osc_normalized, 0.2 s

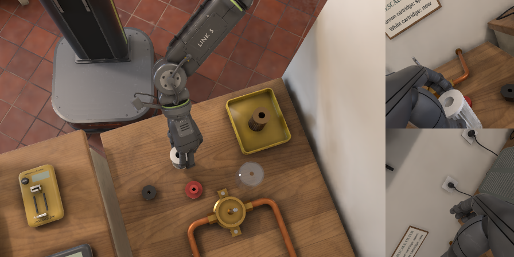R 495 12 444, 39 92 -3, 86 -38 -35, 81, tips 13 -10 103, 18 89 104, 3 90 105, -11 90 102, -24 88 86. L 498 339 101, 29 -11 -95, -88 -43 -22, 37, tips 12 -15 104, 20 -64 105, 5 -65 105, -8 -33 51, -17 -33 46. Base. Camera 656 367 960, -25 1 -97, 4 100 0

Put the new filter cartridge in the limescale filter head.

[0.000, 0.000, 0.000, 0.000, 0.000, 0.000, -1.00, 0.000, 0.000, 0.000, 0.000, 0.000, 0.000, 0.000, 0.000, 0.000, 0.000, 0.000, 0.000, 0.000, 0.000, 0.000, 0.139, 0.125, 0.221, -0.001, 0.003, 0.043, 0.46, 0.000, 0.000, 0.000, 0.000, 0.000, 0.000, 0.000, 0.000, 0.000, 0.000, 0.001, -0.007, 0.000, 0.000, -0.006, 0.000, 0.000, 0.000]
